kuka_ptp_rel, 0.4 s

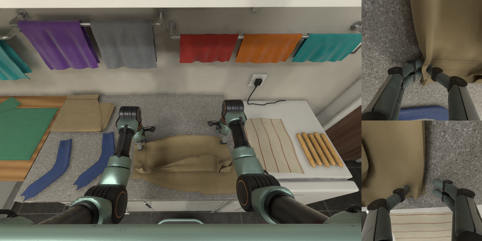R joints 23 -4 70 -4 -92 1, 546 -208 177, 2 0 -100, 100 1 2, 46, tips 0 -32 145, 12 31 146, -12 31 146. L joints 18 -6 76 -5 -96 8, 508 195 169, -3 -1 -100, -99 -11 3, 1, tips 0 16 144, 12 -2 146, -12 -3 146. Torso joints 918. Base. Head 0 54. Camera 126 -1 909, 58 0 -81, 0 -100 0

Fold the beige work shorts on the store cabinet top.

R: PTP_REL {A1 3.25, A2 0.24, A3 -6.23, A4 0.45, A5 -0.50, A6 0.26}
R: GRIP(46.0)
L: GRIP(0.0)
